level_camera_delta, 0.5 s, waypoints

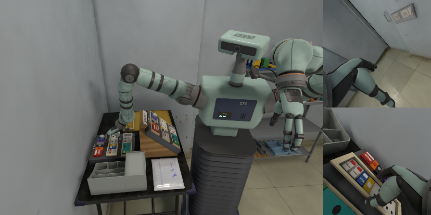R -287 726 908, 1 100 0, -99 1 -11, 54, tips 13 7 105, 18 73 105, 3 73 105. L 301 280 388, 0 100 0, 12 0 99, 81, tips 13 10 103, 18 -89 104, 3 -90 105. Base. Camera 783, 0 47 88, 100 -1 0

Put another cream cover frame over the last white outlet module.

R500512500500500500485t501523497i500486499m500492499 L500500500500500500500 B500500500
